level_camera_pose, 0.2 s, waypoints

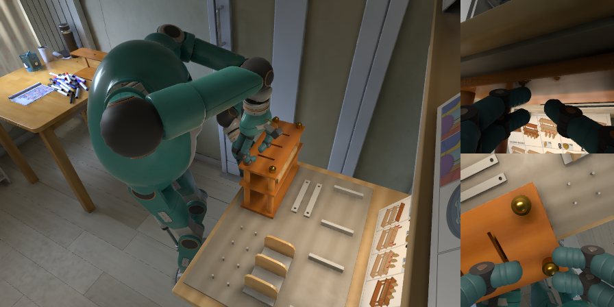R 43 528 592, 1 100 2, -75 2 -66, 23, tips 0 -21 130, 12 20 131, -12 19 130. L 65 710 680, 44 61 -66, 83 0 56, 12, tips 0 15 145, 12 -14 147, -12 -14 147. Base. Camera 753, -3 66 75, 100 5 0
R511632398501600502425502434023t500500500i500500500m500500500 L516677420544561434583500556012t500500500i500500500m500500500 B500500500

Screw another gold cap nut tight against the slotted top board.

R515632395501600502467502406023i500499500m500499499 L516678420544561435583500556014i500496502
